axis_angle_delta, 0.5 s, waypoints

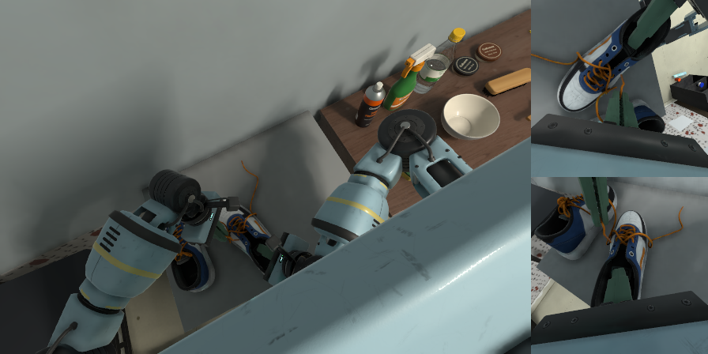R 386 3 93, 61 33 -72, 47 -88 0, 0. L 471 63 121, -33 2 -94, -67 70 25, 3. Base. Camera 307 -37 744, 33 -11 -94, -59 -80 -11

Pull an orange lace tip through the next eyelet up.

left position: -0.1 -0.6 -0.1; gripper: 0.6
base: 0.0 0.0 0.0
